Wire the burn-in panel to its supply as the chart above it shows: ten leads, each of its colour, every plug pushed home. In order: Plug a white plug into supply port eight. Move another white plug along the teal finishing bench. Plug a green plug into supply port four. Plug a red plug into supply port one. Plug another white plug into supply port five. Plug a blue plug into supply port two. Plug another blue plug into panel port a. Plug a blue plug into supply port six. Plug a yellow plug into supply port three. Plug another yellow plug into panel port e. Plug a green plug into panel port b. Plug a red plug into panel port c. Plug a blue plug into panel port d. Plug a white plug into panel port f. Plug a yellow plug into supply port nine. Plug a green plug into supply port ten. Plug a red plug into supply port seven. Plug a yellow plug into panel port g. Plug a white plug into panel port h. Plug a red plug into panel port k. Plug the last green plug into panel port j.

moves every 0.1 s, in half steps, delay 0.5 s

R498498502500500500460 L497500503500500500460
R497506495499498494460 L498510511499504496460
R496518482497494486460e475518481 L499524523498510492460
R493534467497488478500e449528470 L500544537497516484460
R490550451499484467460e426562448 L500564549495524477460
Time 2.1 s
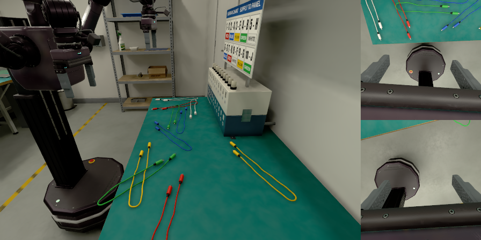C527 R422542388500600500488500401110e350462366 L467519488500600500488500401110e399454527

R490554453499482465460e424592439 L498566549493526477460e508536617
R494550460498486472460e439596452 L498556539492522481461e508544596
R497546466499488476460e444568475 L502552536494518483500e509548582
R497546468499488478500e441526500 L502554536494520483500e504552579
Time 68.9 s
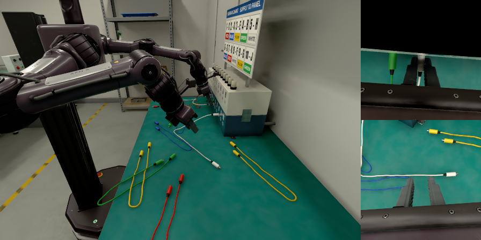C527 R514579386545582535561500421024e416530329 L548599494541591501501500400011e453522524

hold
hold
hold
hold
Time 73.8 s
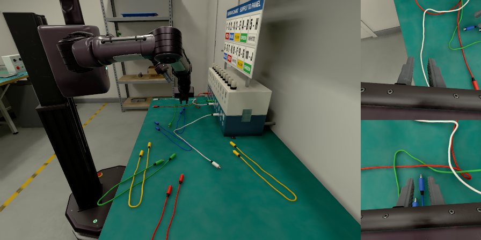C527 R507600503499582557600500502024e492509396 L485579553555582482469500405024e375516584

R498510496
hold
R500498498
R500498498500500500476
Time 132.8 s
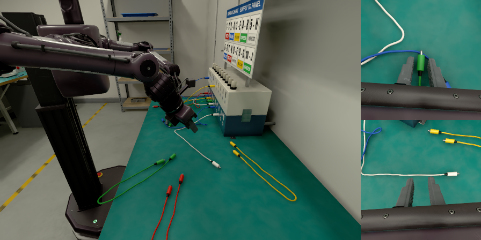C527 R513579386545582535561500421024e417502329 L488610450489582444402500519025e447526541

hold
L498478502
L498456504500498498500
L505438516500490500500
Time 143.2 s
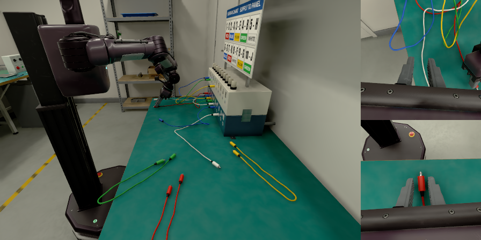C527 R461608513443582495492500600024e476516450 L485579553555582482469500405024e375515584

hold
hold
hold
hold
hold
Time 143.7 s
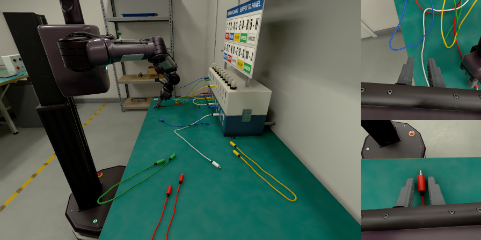C527 R461610513443582495491500600024e476517451 L485579553555582482469500405024e375515584

hold
hold
hold
R498478498500502500500
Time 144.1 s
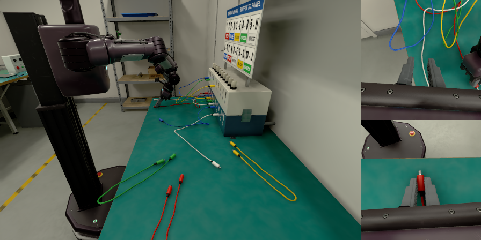C527 R462610513443582495491500600011e476517451 L485579553555582482469500405024e375515584

R502454498500506500500
R514436499498520500500
R528426497496538500500
R542422498494556501500
R552424499494566501500
R554432501494572503500
R552438501494572505500
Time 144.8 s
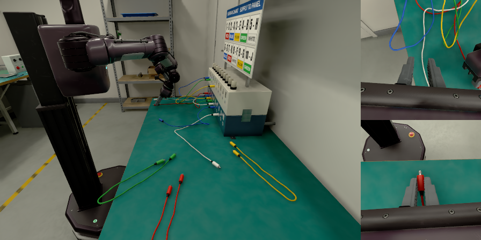C527 R462603514443582497495500600011e479513447 L485579553555582482469500405024e375515584

R553450503494572505500
R553460503494572505500
R550470501497574506500
R550474501497574506500e505520447
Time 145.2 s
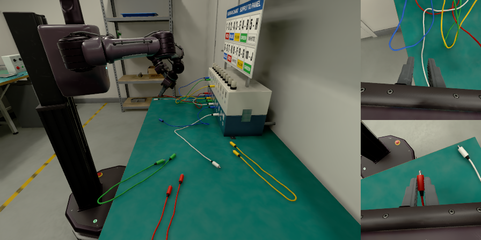C527 R471589514445582515532504595011e487512432 L485579553555582482469500405024e375515584

R550478501499572506500e504512457
R551480503499572506500
R551482503499572508500
R551482503501572508500
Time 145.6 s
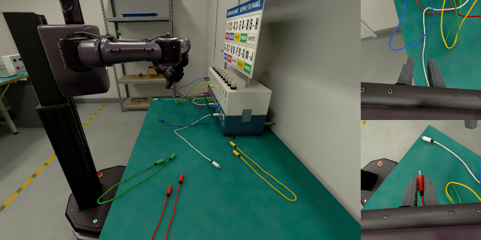C527 R484576515460582542581510558011e492518412 L485579553555582482469500405024e375515584

R550484501503574506500
R550484501503574506500
R550486501503572506500
R551488503505572506500e500494526
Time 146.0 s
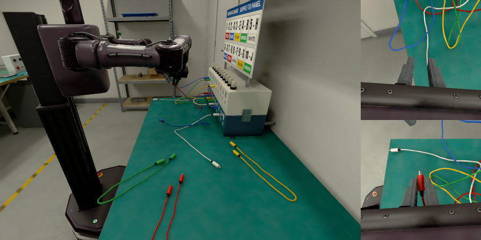C527 R495573516481581555598515512011e493520405 L485579553555582482469500405024e375515584

R551490503505574506500e500492538
R550490501506574503500e497490549
R550490501506574503500
R550492501506572503500
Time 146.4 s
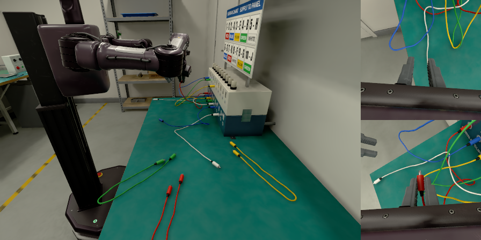C527 R508569517513580558586521453011e492522404 L485579553555582482469500405024e375515584

R552498501506564501500
R556504501504552500500
R556512499504534500500
R552516497502518500500
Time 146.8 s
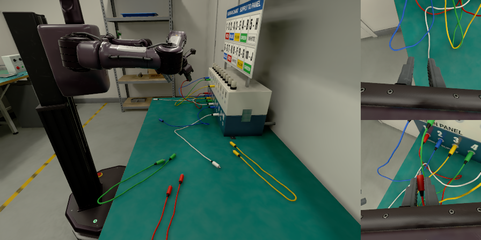C527 R518567518536579549553526419011e492520410 L485579553555582482469500405024e375515584

R548518495
R540516496
R522508496
R506500497
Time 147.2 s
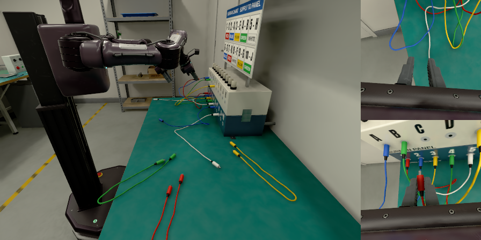C527 R532567519555579528506530405011e489519426 L485579553555582482469500405024e375515584

hold
hold
hold
hold
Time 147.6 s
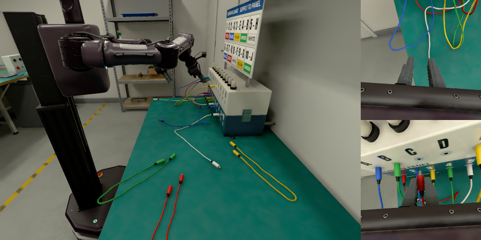C527 R541571519556578526501530405011e489520427 L485579553555582482469500405024e375515584

R504496498
R510494499
R512496499
R514498499
R516498497e499494508
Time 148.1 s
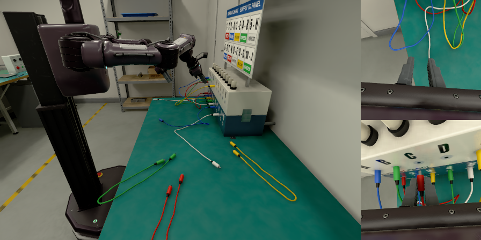C527 R542571519557578526501531405011e489520427 L485579553555582482469500405024e375515584

R516496497e499492508
R514494499502500498500e499494506
R516496498
R518494498
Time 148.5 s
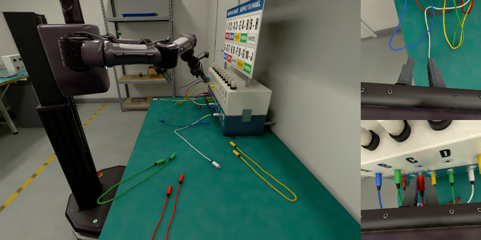C527 R545571519556578526501531405011e488519428 L485579553555582482469500405024e375515584

R520494498
R518496498502502496500
hold
R500496498
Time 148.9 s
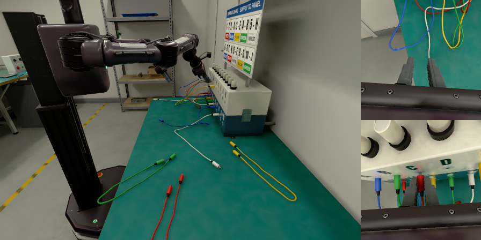C527 R547571519556579526501530405011e488518428 L485579553555582482469500405024e375515584

R492496497
R490496497
hold
R492496497
